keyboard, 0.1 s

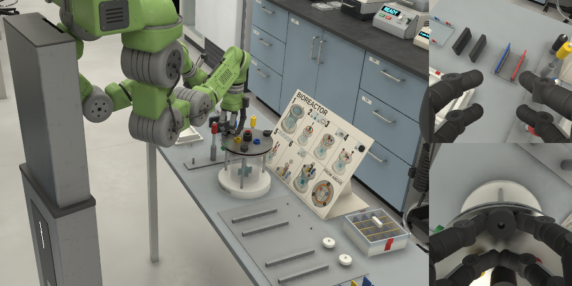R 89 844 1593, 0 100 0, 50 0 87, 21, tips 19 -17 146, 18 19 146, -18 5 142, -18 -7 142. L 1 786 1769, 43 75 50, 76 0 -65, 32, tips 18 24 147, 18 -24 147, -18 -25 147, -18 24 147. Base. Camera 1033, 2 49 87, 100 -3 0

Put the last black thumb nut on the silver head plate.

R> a3 s2 e12 x15
